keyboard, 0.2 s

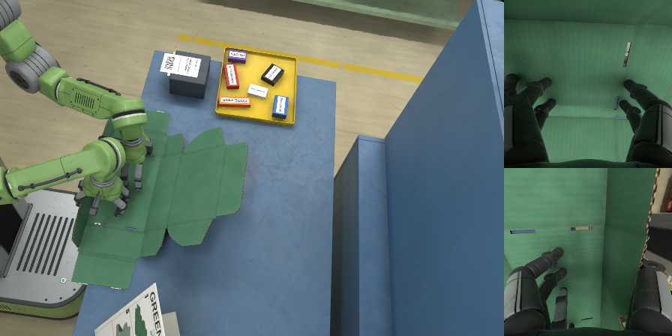R -237 1221 584, -13 99 2, -98 -14 11, 70, tips 19 -44 147, 18 42 146, -18 42 146, -18 -43 146. L -159 1228 703, 2 100 0, 9 0 100, 106, tips 18 61 147, 18 -61 146, -18 -61 146, -18 61 147. Base. Camera 2064, 12 85 51, 99 -13 0

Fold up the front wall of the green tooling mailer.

R> f4 x1 index 0 1 0 middle 0 2 1 L> a1 x15
